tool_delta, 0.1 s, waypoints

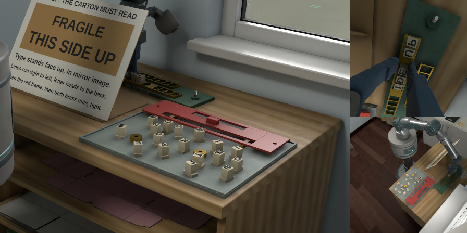R -103 540 1673, 1 100 0, 64 -1 77, 25. Base. Camera 576, 2 37 93, 100 -6 0

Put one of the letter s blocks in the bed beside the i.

R499501480500500500500 B500500500
